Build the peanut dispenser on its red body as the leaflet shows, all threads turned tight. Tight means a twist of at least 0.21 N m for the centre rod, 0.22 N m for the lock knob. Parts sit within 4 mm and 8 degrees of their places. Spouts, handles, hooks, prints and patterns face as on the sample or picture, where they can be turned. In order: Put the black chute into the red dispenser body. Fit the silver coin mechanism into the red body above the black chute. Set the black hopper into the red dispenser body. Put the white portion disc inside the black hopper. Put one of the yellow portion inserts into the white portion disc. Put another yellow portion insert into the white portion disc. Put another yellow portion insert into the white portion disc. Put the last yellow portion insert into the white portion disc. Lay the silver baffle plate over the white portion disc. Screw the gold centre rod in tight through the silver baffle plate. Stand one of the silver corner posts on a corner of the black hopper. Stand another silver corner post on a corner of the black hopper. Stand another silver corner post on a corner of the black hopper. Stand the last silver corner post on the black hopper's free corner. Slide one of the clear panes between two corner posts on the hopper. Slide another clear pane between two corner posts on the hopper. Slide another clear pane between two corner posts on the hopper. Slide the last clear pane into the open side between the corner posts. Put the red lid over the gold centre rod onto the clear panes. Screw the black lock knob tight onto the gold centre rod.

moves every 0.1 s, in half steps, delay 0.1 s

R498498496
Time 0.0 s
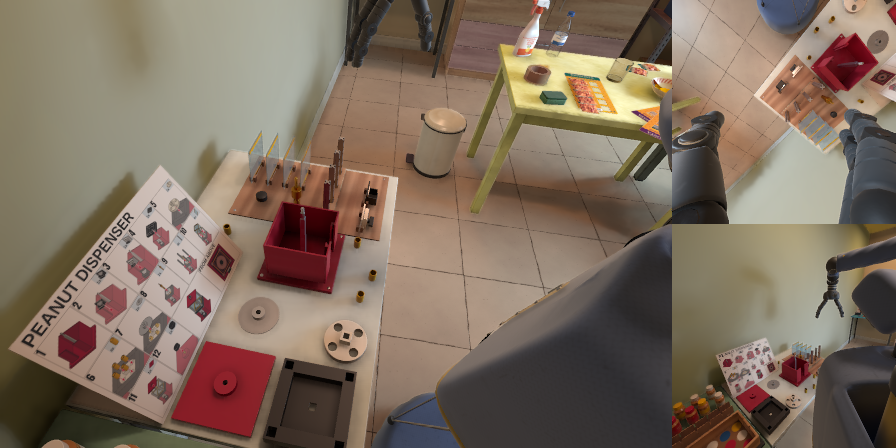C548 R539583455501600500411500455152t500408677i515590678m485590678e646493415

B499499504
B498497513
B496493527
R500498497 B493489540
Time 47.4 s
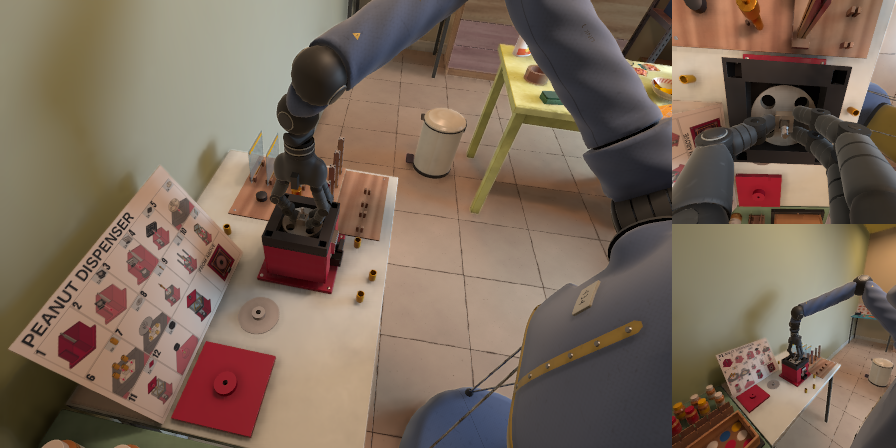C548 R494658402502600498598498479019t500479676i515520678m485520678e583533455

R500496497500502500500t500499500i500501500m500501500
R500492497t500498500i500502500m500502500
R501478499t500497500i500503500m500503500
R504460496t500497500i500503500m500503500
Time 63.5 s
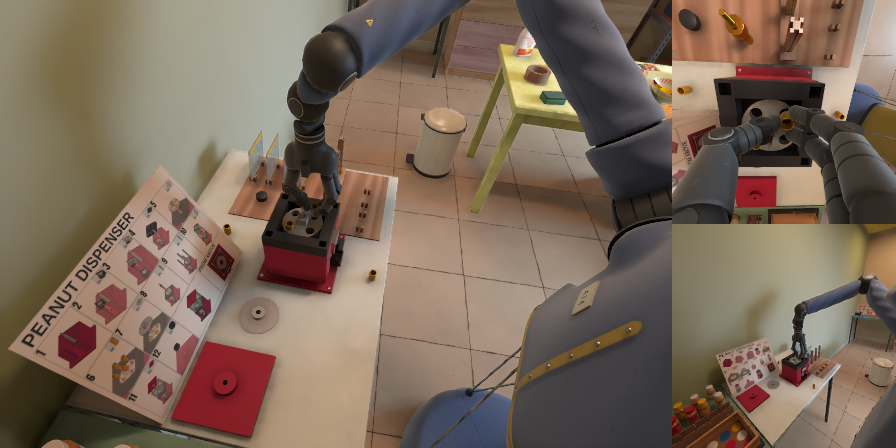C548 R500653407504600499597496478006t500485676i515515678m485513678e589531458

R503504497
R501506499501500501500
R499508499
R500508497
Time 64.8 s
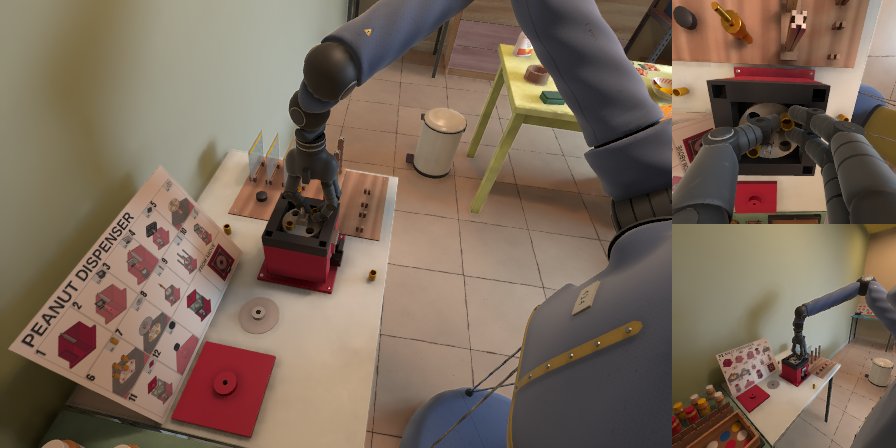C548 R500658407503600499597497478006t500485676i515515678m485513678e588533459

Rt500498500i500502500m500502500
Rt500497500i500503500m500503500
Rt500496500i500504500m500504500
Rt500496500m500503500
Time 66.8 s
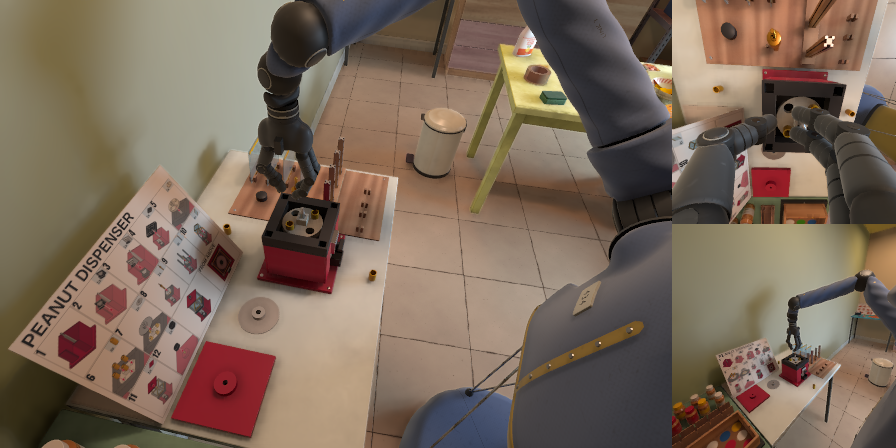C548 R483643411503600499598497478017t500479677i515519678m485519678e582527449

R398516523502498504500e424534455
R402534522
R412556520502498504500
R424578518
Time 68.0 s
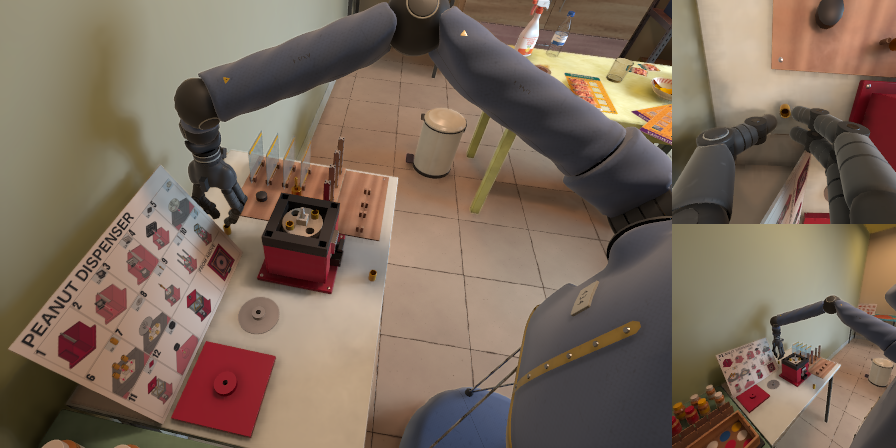C548 R440680421501600500598499480017t500479677i515519678m485519678e546562436

hold
hold
hold
hold
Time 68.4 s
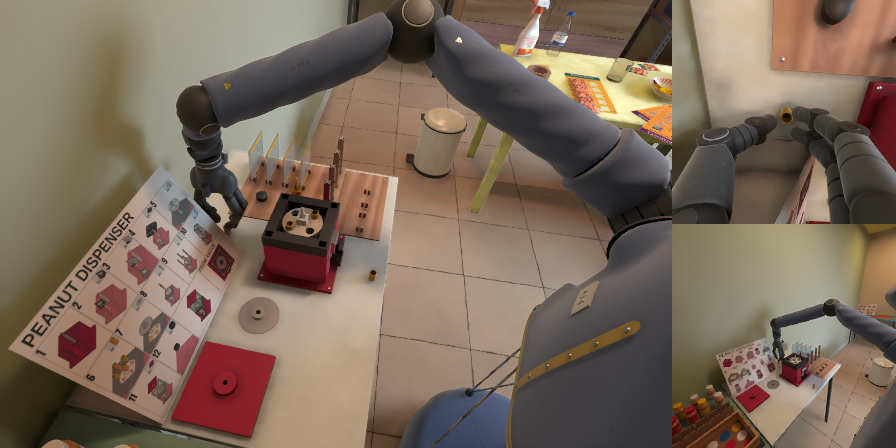C548 R440684422501600500598499480017t500479677i515519678m485519678e546565438

R500512497
R500524497
R501526496
R501520499
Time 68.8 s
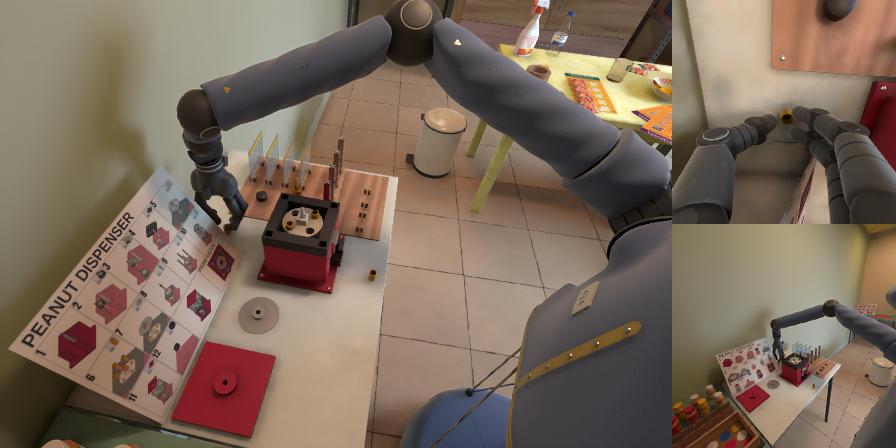C548 R440687421501600500598499480017t500479677i515519678m485519678e545567438

hold
R503502497
hold
hold
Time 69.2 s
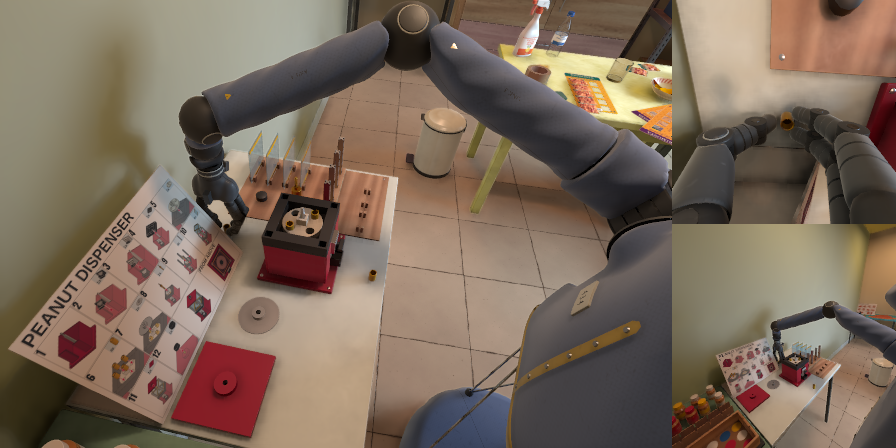C548 R440690421501600500598499480017t500479677i515519678m485519678e545569438

Rt500505500i500497500m500496500
R501498499i500496500m500495500
Rt500505500i500496500m500495500
Rt500505500i500496500m500495500
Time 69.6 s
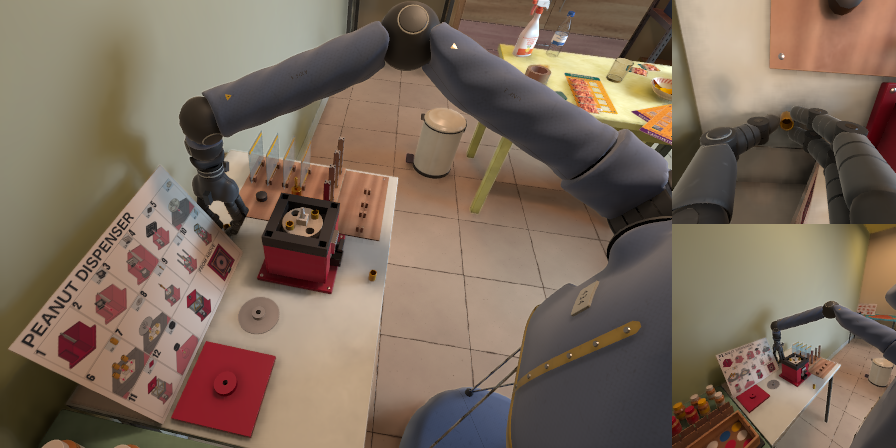C548 R440690421501600500598499480010t500483677i515516678m485515678e545569438

R500498497t500501500i500495500m500499500
Rt500503499i500499500m500498499
Rt500506497i500497498m500495497
Rt500509496i500496497m500494497
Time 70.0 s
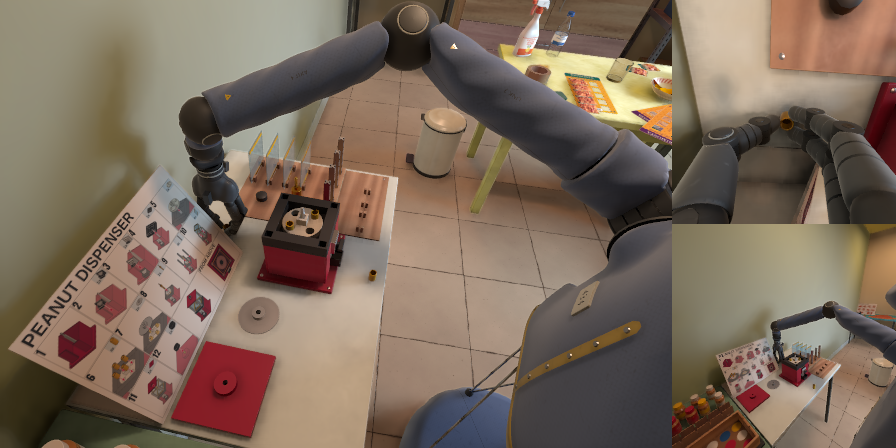C548 R440690421501600500598499480008t500484677i515515678m485515678e545569438

hold
Ri500495498m500494498
R501494499
R503480497
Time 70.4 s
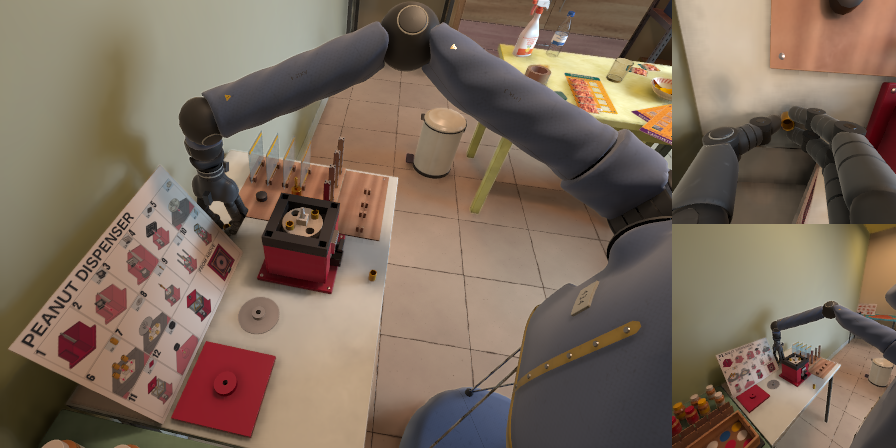C548 R440690421501600500598499480006t500486676i515515677m485514678e545569438

R504462496
R514438491
R525416488500498500500
R533402484
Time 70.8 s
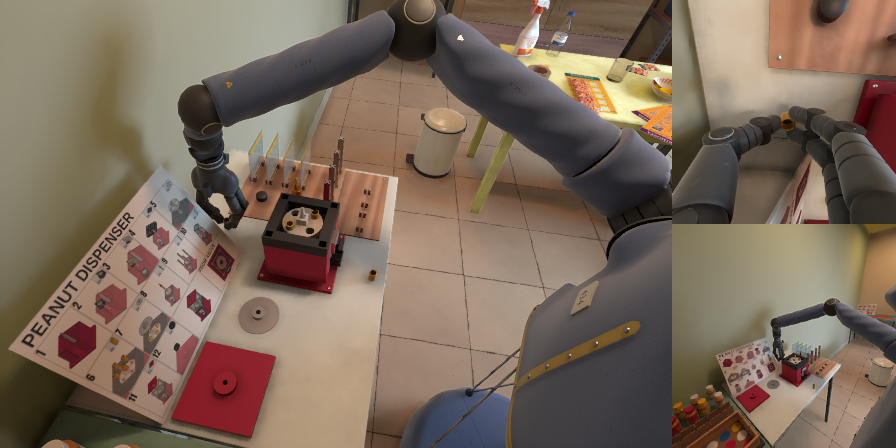C548 R442681420500600500598500481006t500486676i515515677m485514678e547565438

R536400481
R534398480500500497500e527442492
R536398481e528440487
R539402478500498497500e531444490
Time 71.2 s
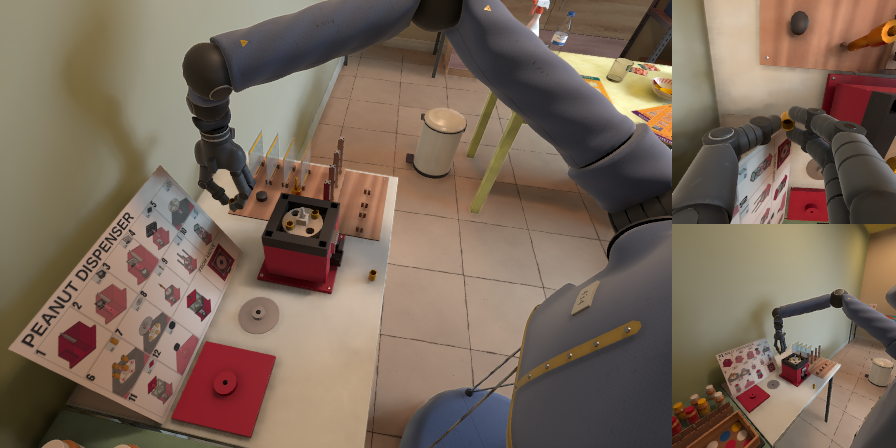C548 R450657417500600500598500481006t500486676i515515677m485514678e557547440

R547406475e534442493
R561416469500498497500e545428489
R576434464e552434499
R587458458498500496500e553458519
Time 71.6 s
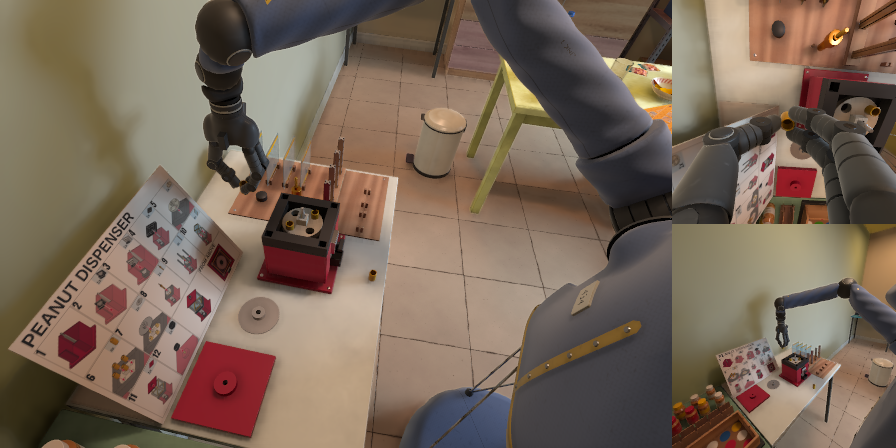C548 R461641412501600501598499482006t500486676i515515677m485514678e565536439

R594478456e550478532
R597492456e548486536
R597498453498498496500
R595508452
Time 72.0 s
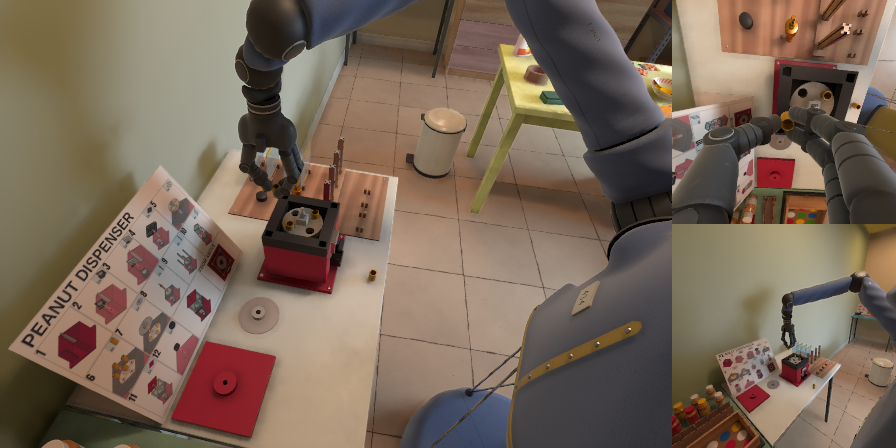C548 R481637403502600500598498482006t500486676i515515677m485514678e578528445

R590520455
R562540467
R530558482e489528517
R510558492498498496500
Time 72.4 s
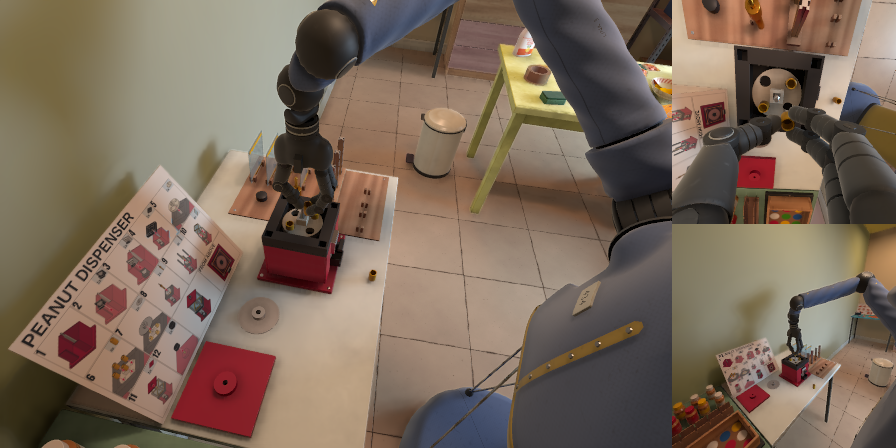C548 R497643396503600500599497483006t500486676i515515677m485514678e585529453

R501546496
R503532497
R503522497
R503512497
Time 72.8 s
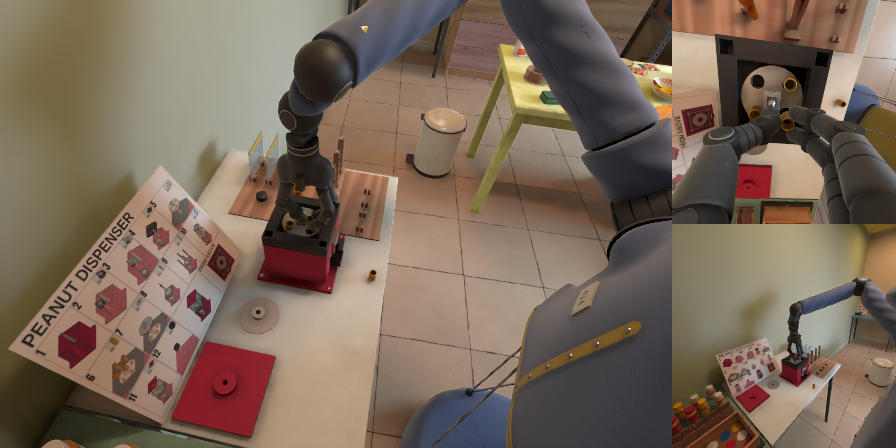C548 R497653395505600500599495484006t500486676i515515677m485514678e582534455

hold
R500498497
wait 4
R500500497
R500502497501500501500
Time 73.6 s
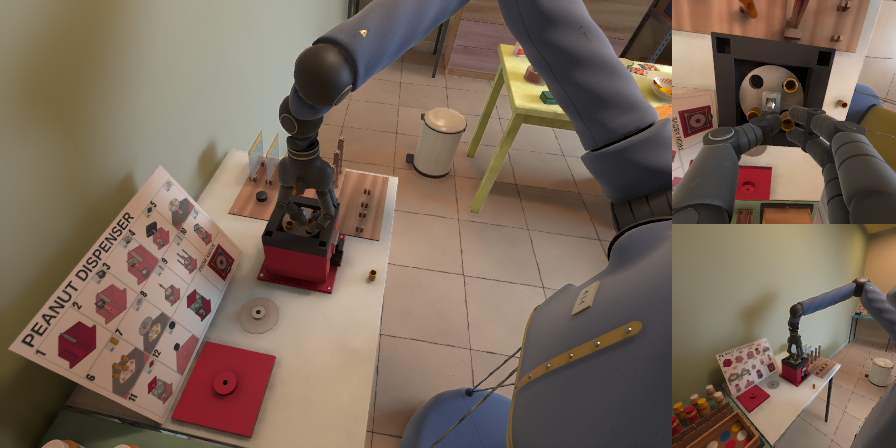C548 R497654395505600500599495484006t500486676i515515677m485514678e581535455

R500506497
R500506497501502501500
R500508497
R501508499
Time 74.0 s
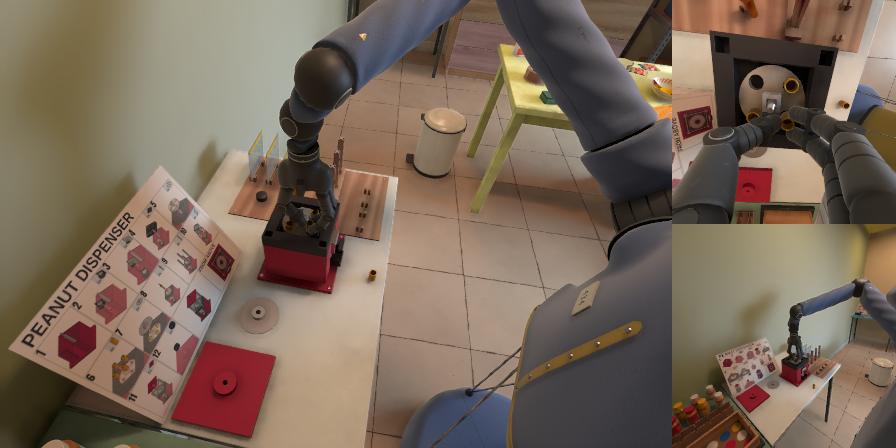C548 R497655395504600500599496484006t500486676i515515677m485514678e581535455

R501508499
R501506499
R501504496
hold
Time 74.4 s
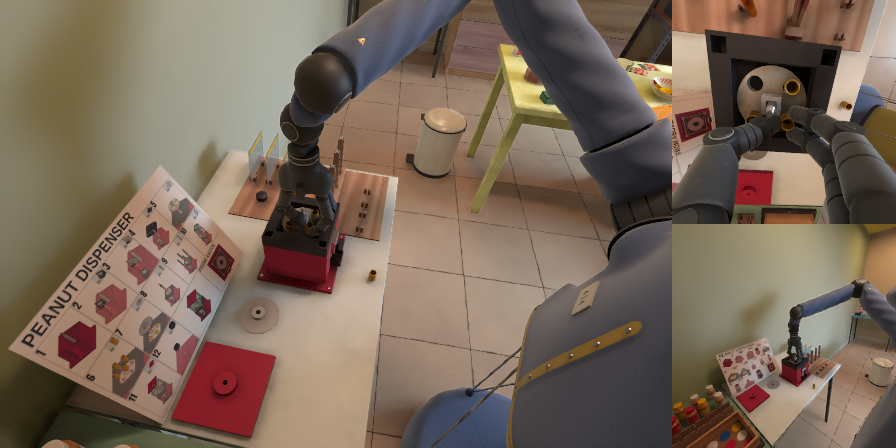C548 R497657395504600500599496483006t500486676i515515677m485514678e580537455

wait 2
Rt500503499i500497499m500497499
Rt500500501i500499500m500499500
Rt500498500i500502500m500502500
Rt500497500i500503500m500503500
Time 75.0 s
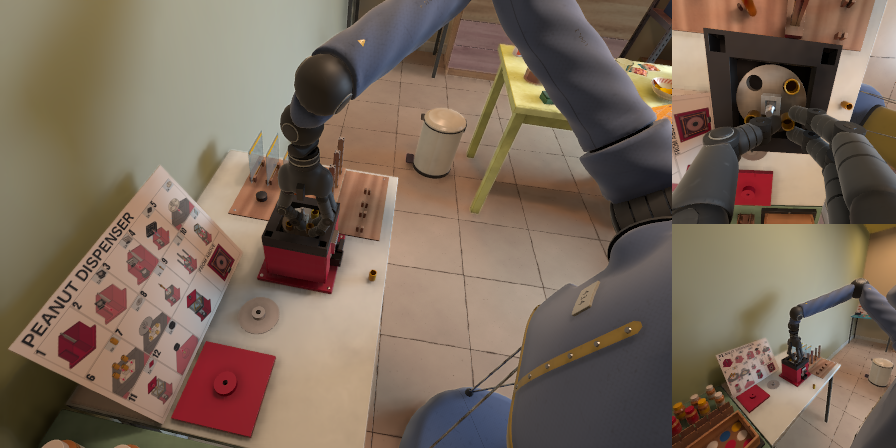C548 R497658395504600500599497483007t500485677i515515678m485515678e580537456

Rt500497500i500503500m500503500
Rt500497500m500502500
Rt500497500i500502500
Rt500497500i500501500
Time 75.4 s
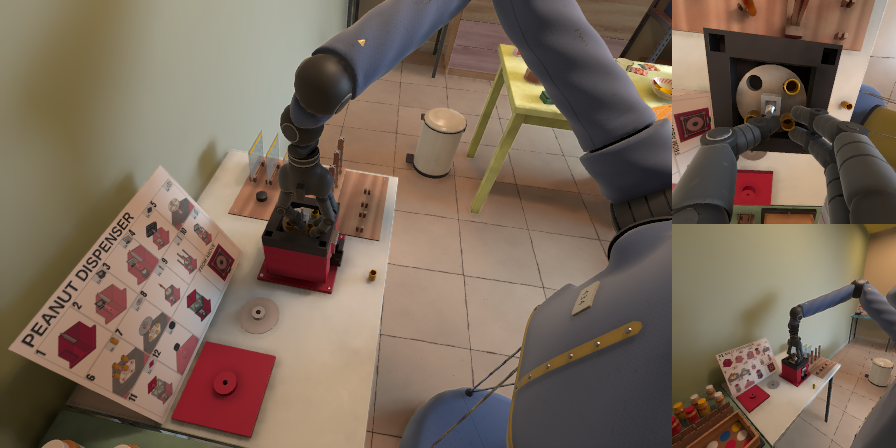C548 R497658395504600500599497483012t500483676i515518678m485518678e580537456

Ri500498500
hold
hold
R501480499
R506464497500496500500t500499501
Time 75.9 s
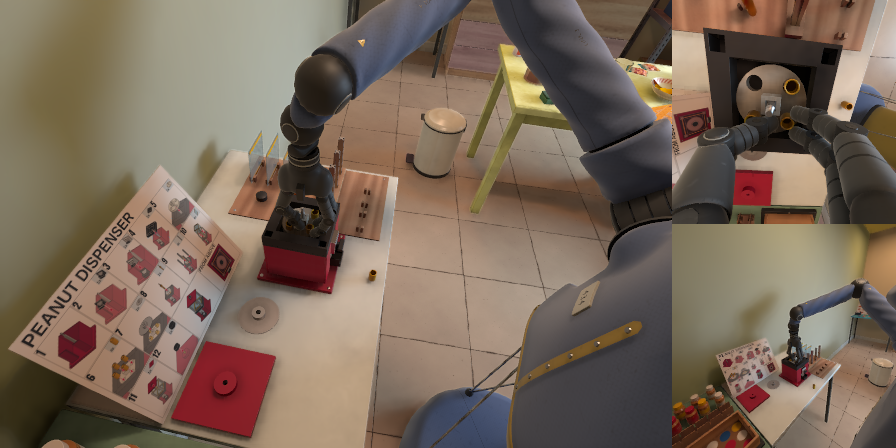C548 R497658395504600500599497483013t500482676i515517678m485518678e580537456

R536464490500486500500t500499501i500501500m500501500e530476506
R568474481499474501500e546476518
R592486476499466501500t500499500i500502500e554482527
R601498475499462501500e554492530
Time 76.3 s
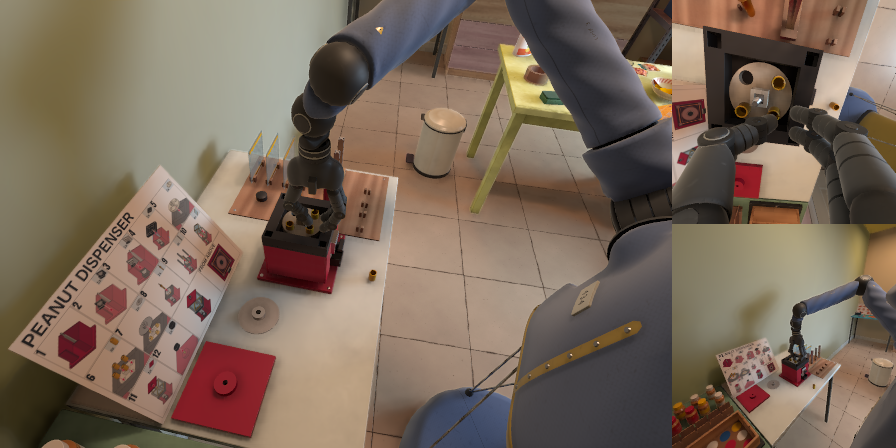C548 R504652394503600500600497493015t500480677i515517678m485518678e586532457

R597520477499458501500e542504531
R588542477500456500500
R571566481500456500500
R557582485500458500500
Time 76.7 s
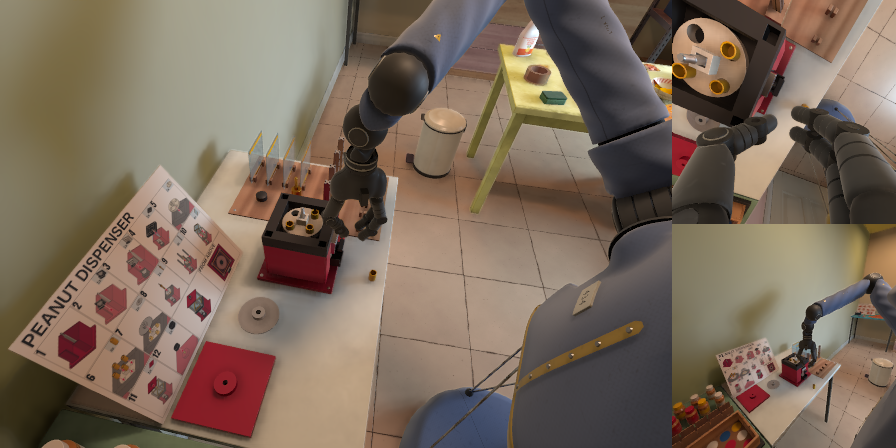C548 R525656389501600501597499523016t500480677i515519678m485519678e596531462

R548586486499462501500e483544522
R541580488499466501500e481542518
R529566492500476500500e478540515
R517552496500486500500e479536511
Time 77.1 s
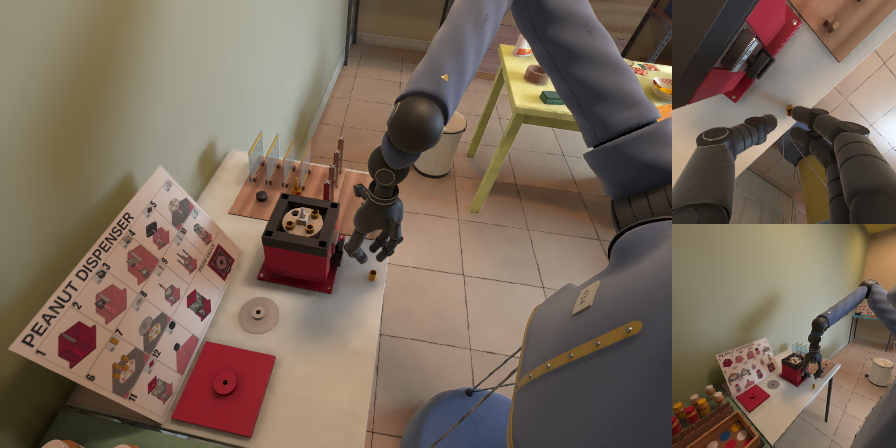C548 R535674387500600501586500551017t500479677i515519678m485519678e592539466

R507540495
R503528497
hold
R500502497
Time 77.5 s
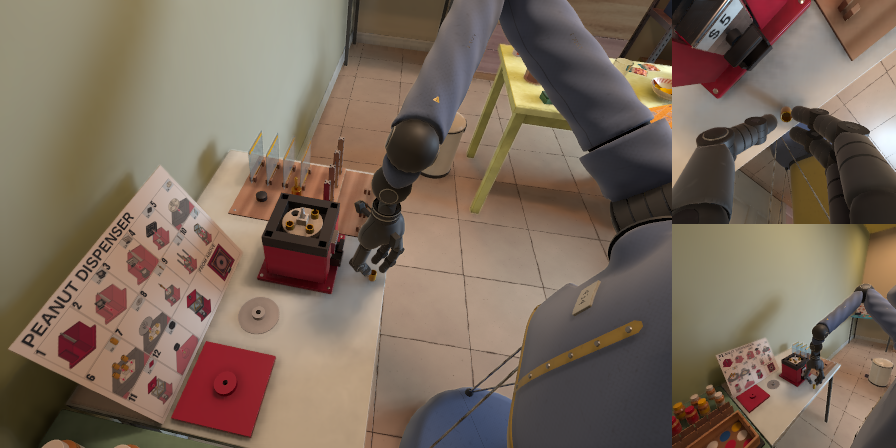C548 R537684386500600500583500556017t500479677i515519678m485519678e587545467

hold
hold
R501508499
R501520499
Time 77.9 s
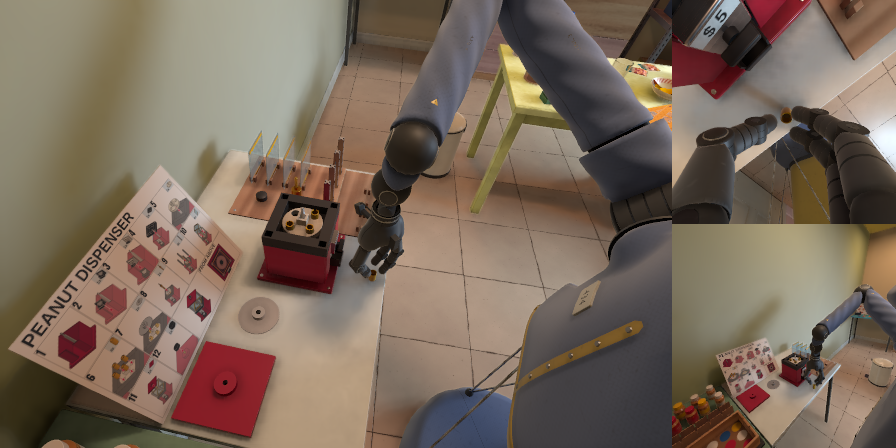C548 R537684386500600500583500556017t500479677i515519678m485519678e587546468

R501526499
R500520497
R501510496
hold
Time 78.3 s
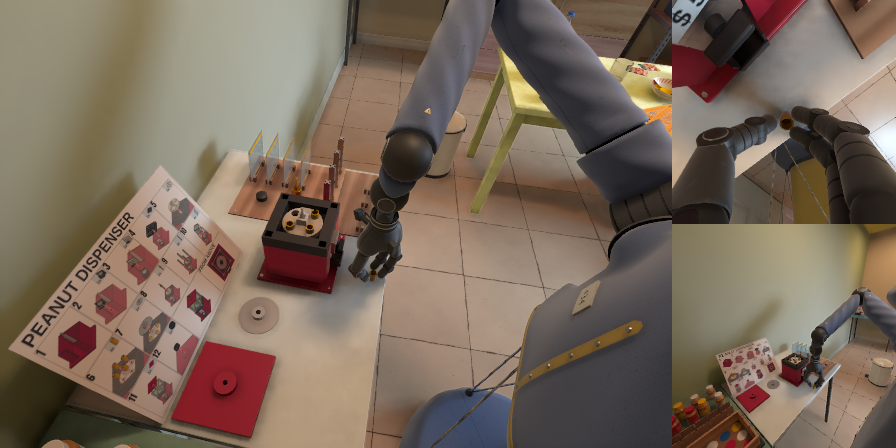C548 R537689386500600500583500556017t500479677i515519678m485519678e585549468

hold
hold
R500500500t500504500i500497500m500496500
Rt500505500i500496500m500495500
Rt500505500m500495500
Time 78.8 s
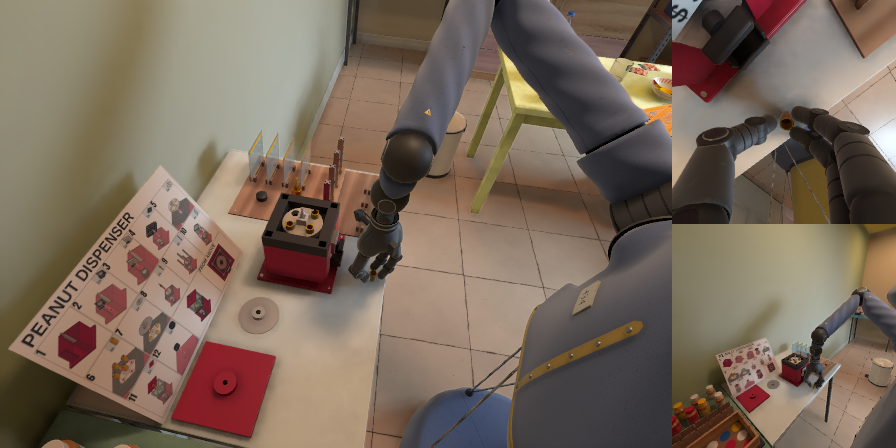C548 R537690386500600500583500556016t500480677i515518678m485518678e584550468

R501498496t500505500i500496500m500495500
Rt500499500i500496501m500499500
Rt500501499i500501500m500498499
Rt500504498i500499499m500496498
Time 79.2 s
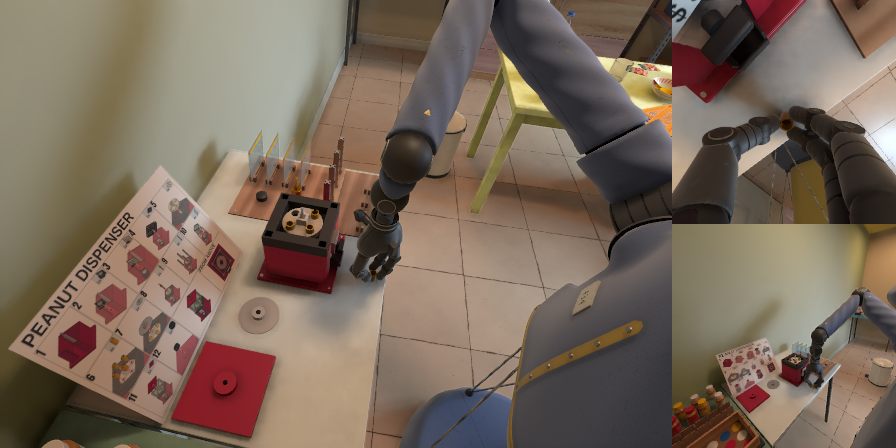C548 R537690386500600500583500556008t500484677i515515678m485515679e584550468

Rt500508497i500497498m500494498
Rt500509497i500495498m500494498
hold
R501494499m500493497
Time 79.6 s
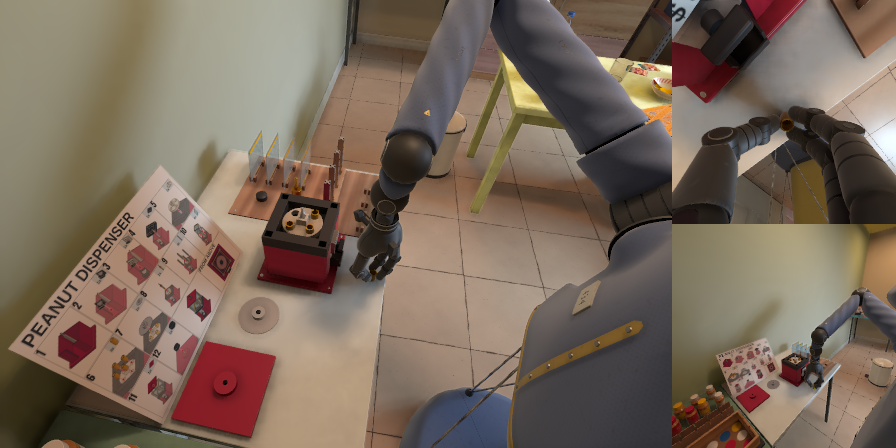C548 R537690386500600500583500556006t500485676i515514678m485514678e584550468

R501480499e513488501
R499462499500498500500e521474498
R487434502500490500500e532460497
R478414507501482499500e539452495
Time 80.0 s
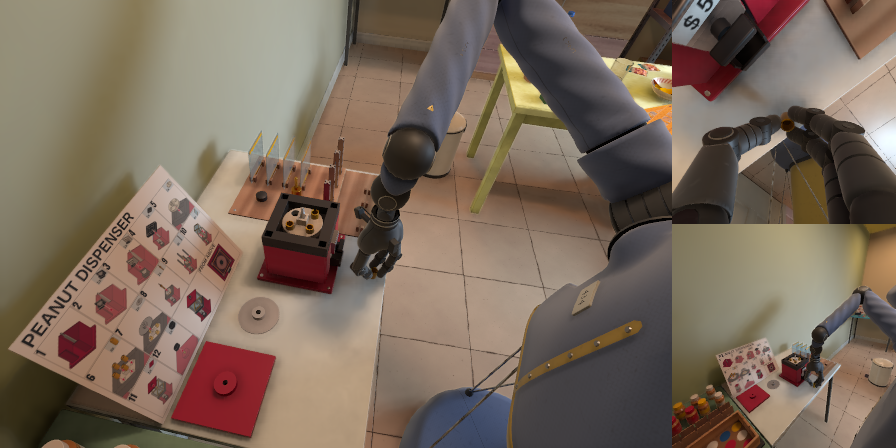C548 R537686386500600500583500556006t500486676i515514677m485514678e586547468

R472400510501478499500e543446491
R471396511501478499500e546446488
R469392513503478500500e543446485
R468396511503476500500e537450483
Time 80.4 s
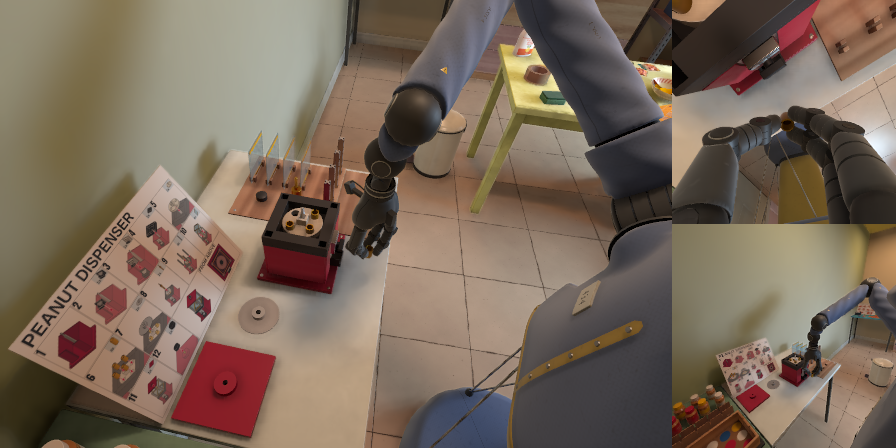C548 R532666389500600501574499568006t500486676i515514677m485514678e595535465

R461398513501474499500e531452477
R451408518501474499500e521458474
R435424527503472500500e503466470
R420440535503472500500e483476468
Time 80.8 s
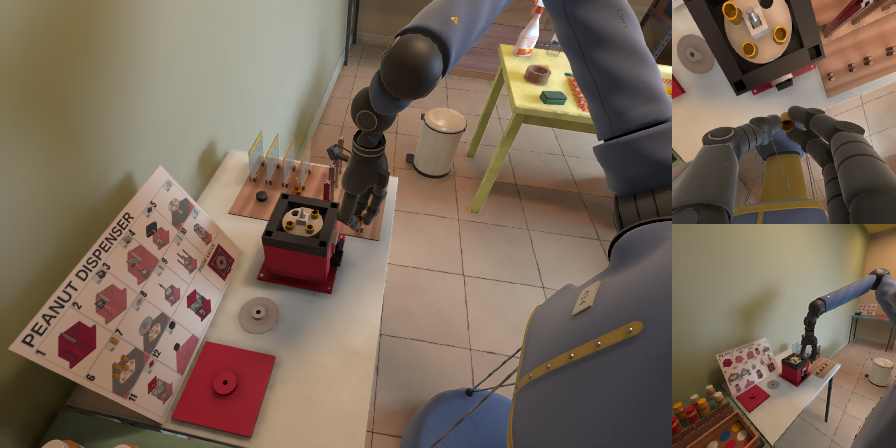C548 R523645393500600502560499580006t500486676i515514677m485514678e602524460

R408466538501474499500e465490468
R401486543503474500500e452500467
R401504543503474500500e443508467
R408514538504474501500e443514470
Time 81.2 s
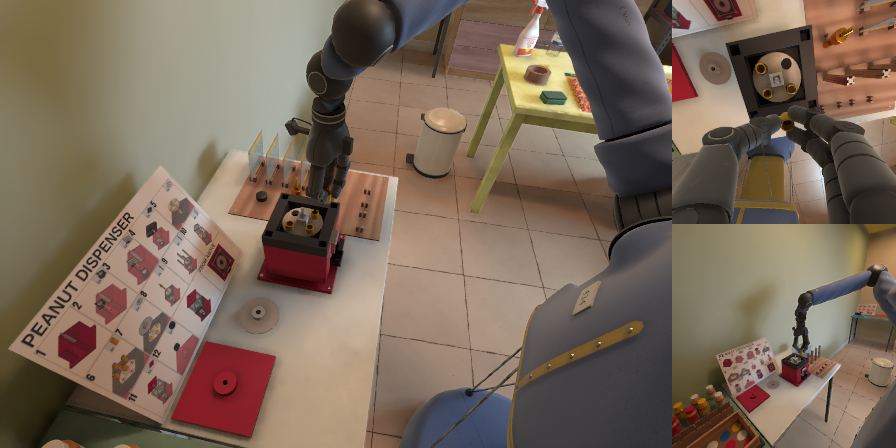C548 R504637401501600502542497591006t500486676i515514677m485514678e596520453

R435538527504476501500e450522484
R467558513501480501500e460530499
R487558505501488501500
R500548500501494501500
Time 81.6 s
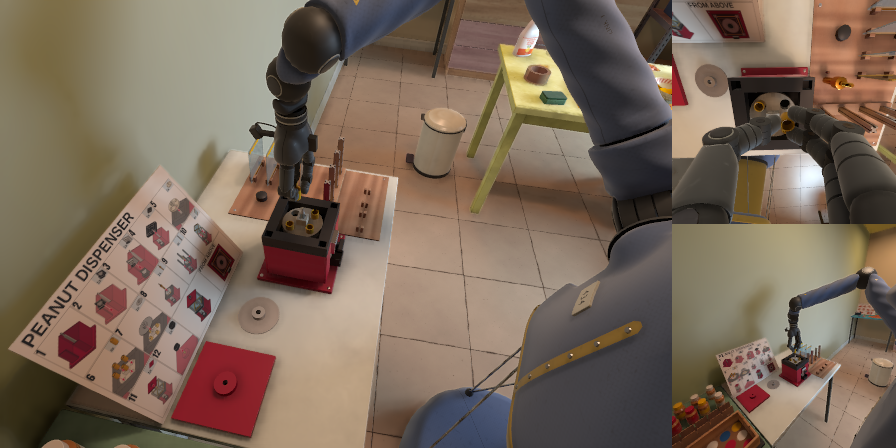C548 R489644408502600503526496597006t500486676i515514677m485514678e586524448

R501534496
R501526496
R501514496
hold
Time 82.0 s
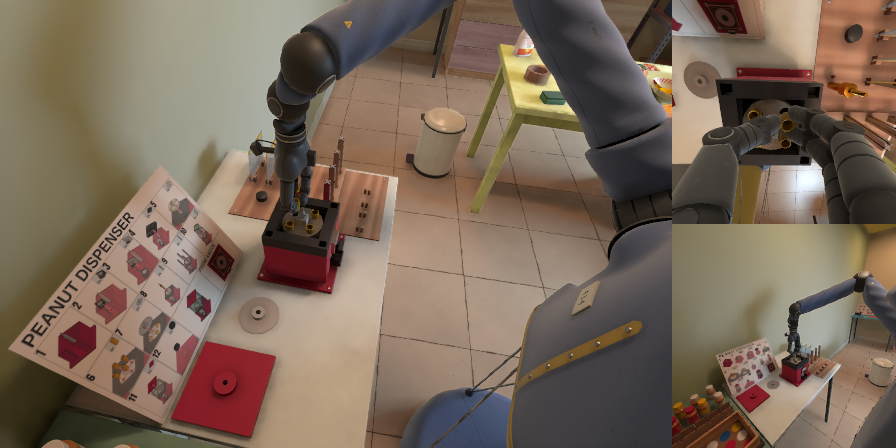C548 R489653408501600504523496597006t500486676i515514677m485514678e582528450

hold
hold
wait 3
R500498497
R499502499503500500500
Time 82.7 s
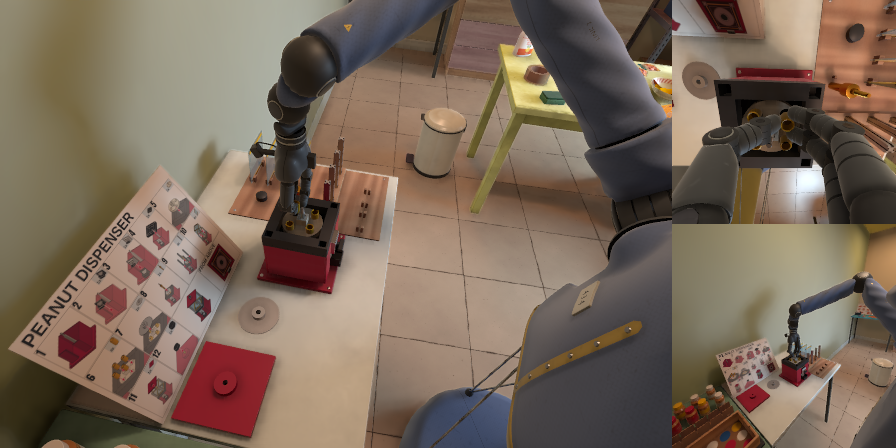C548 R489654408501600504523496597006t500486676i515514677m485514678e582529450

R499506499
R500508497
R501508499
R501506499
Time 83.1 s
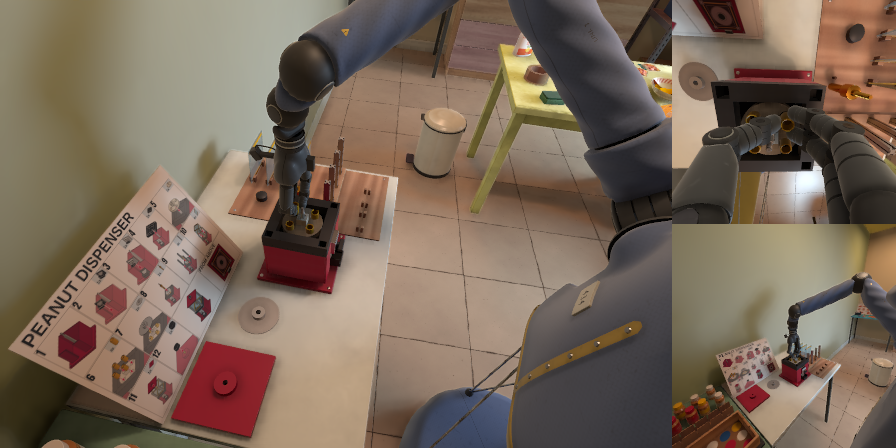C548 R489656408501600505523495597006t500486676i515514677m485514678e581529450

R500506497
R501506496
R501506496
hold
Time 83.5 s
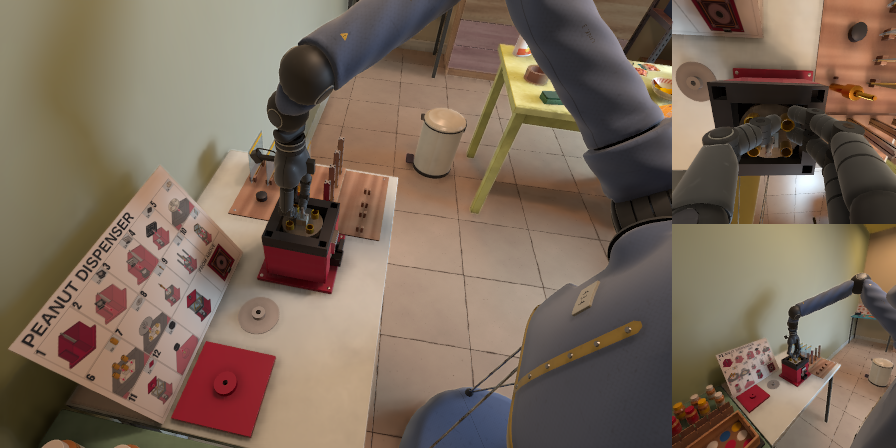C548 R489657408501600505523495597006t500486676i515514677m485514678e580530450

R501498499
hold
hold
Rt500503499i500497499m500496499
Rt500500499i500499500m500499500
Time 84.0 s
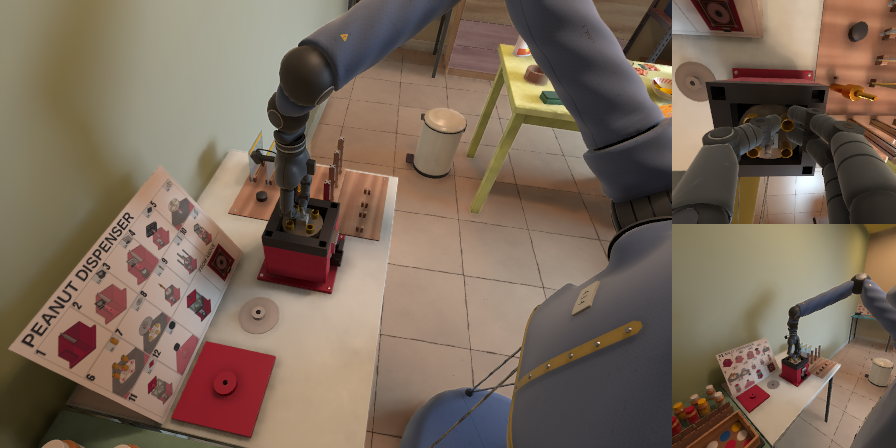C548 R489658408501600505523495597006t500486676i515514677m485514678e580530450

Rt500498500i500502500m500502500
Rt500497500i500503500m500503500
Rt500497500i500504500m500504500
hold
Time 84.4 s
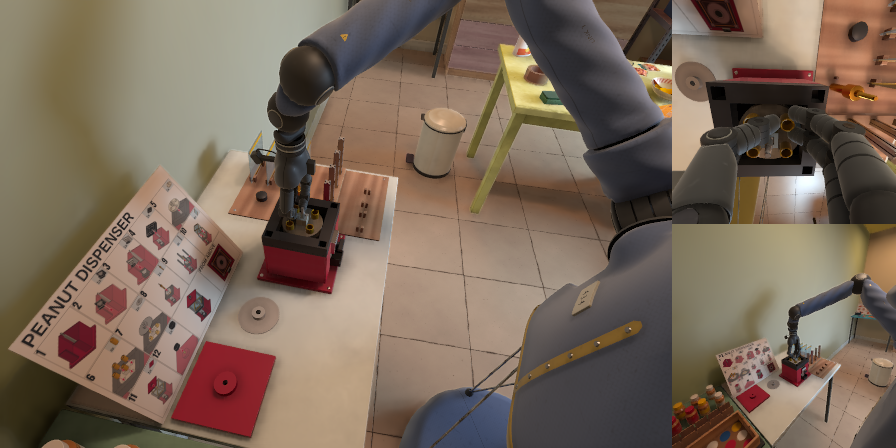C548 R489658408501600505523495597009t500484676i515515678m485516678e580530450

Rt500498500
hold
Rt500499500
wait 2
R500484497
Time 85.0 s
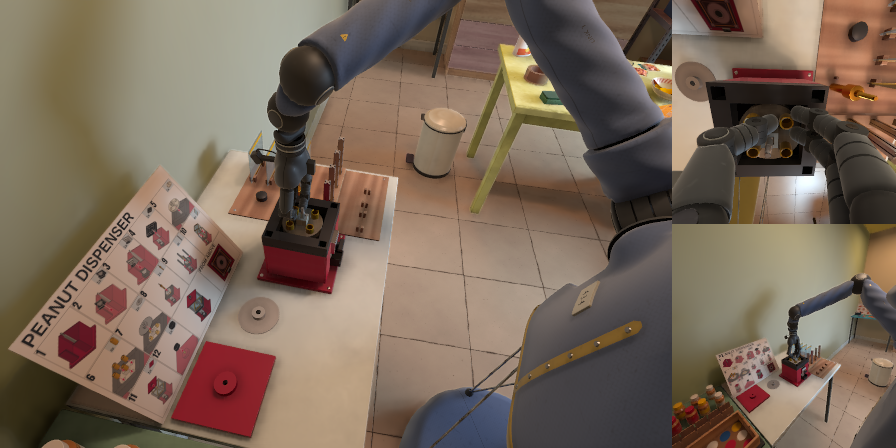C548 R489658408501600505523495597015t500481676i515518678m485519679e580530450

R500470497
R500454497
R503448497
R503454497t500499500i500501500
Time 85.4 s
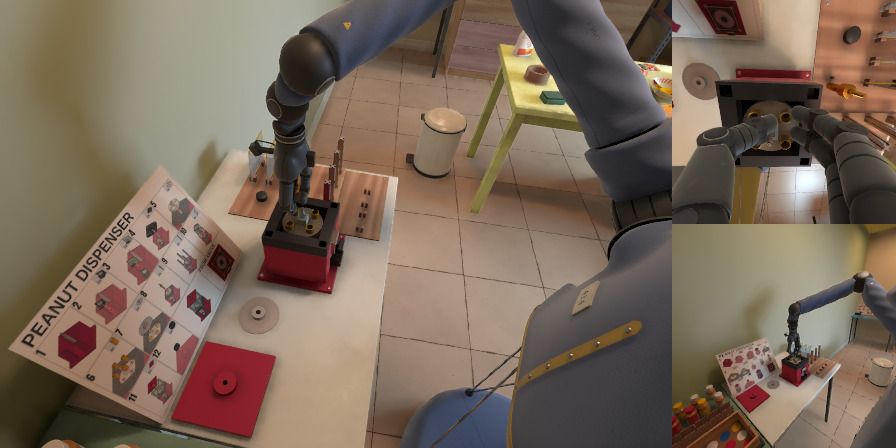C548 R489651408501600505523495597015t500481676i515518678m485519679e582528449

R500470497
hold
hold
R501498499
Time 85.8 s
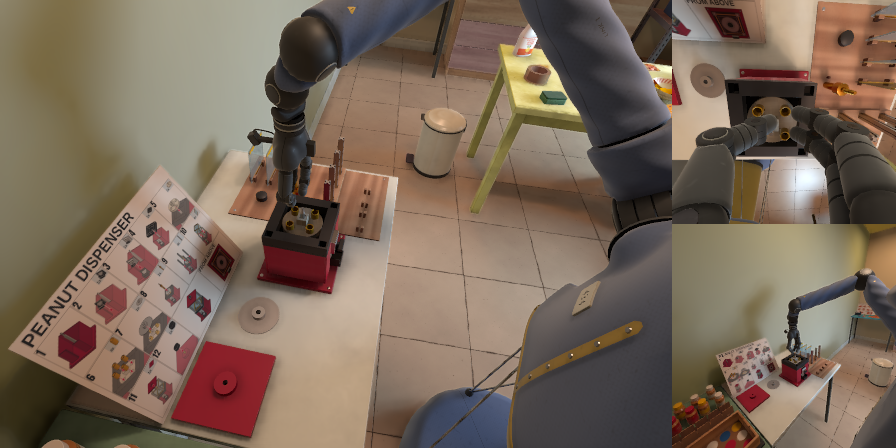C548 R488646408501600505523495597016t500480676i515519678m485519679e584525448

hold
Rt500499501
Rt500489505i500510504m500510503
Rt500467508i500533507m500533506
Rt500446504i500548505m500549504
Rt500441496i500560497m500559497
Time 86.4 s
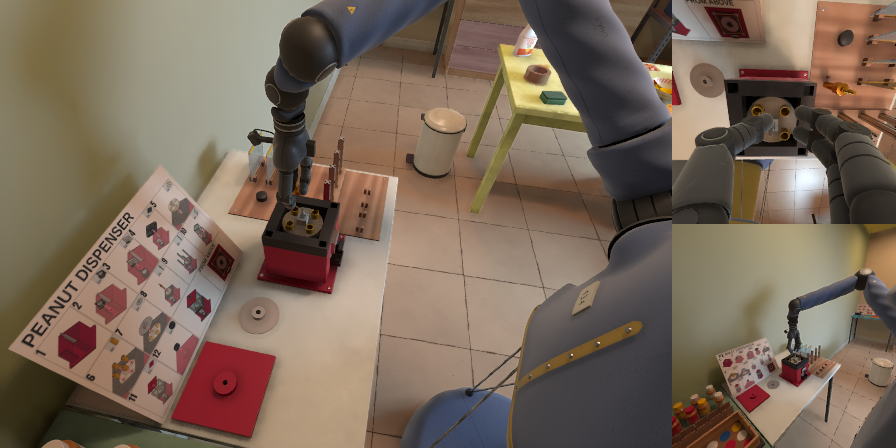C548 R489646408501600505523495597037t500469681i515529682m485529682e584525448

Rt500460494i500544494m500544494
Rt500479495i500527494m500527494
Rt500490497
Rt500494498
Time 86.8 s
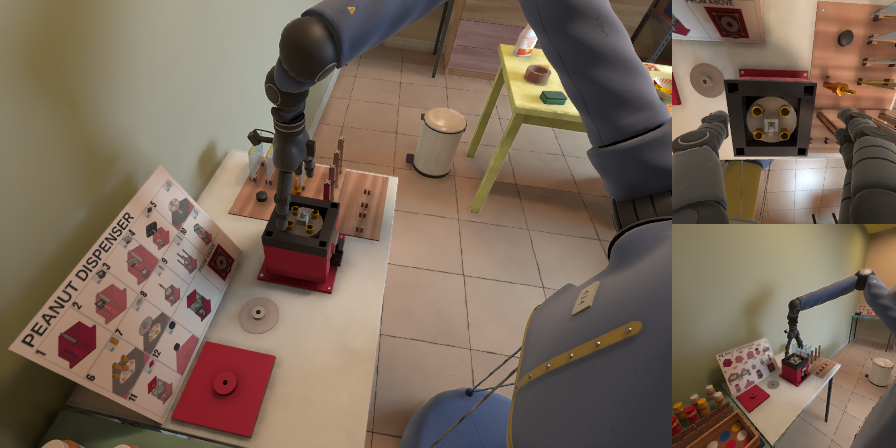C548 R489646408501600505523495597152t500412678i515587680m485587680e584525448

R501496496t500502499i500497499m500497499
R500494492t500512500i500488500m500488500
R495490485t500512500e492496488
R490490469500498500500t500510499i500490499m500489499e483494480
